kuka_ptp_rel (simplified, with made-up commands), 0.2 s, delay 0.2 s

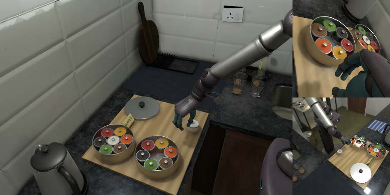R joints 65 44 41 108 19 31 -98, 470 -128 109, 0 0 -100, 67 74 0, 20, tips 15 29 124, 24 64 126, 6 64 125, -10 40 65, -21 39 59. Torso joints 741. Base. Camera 267 593 834, 37 -70 -61, -90 -44 -5

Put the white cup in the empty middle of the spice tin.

PTP_REL {A1 1.21, A2 2.48, A3 -1.12, A4 -2.02, A5 -0.69, A6 0.32, A7 -1.22}
GRIP(20.1)
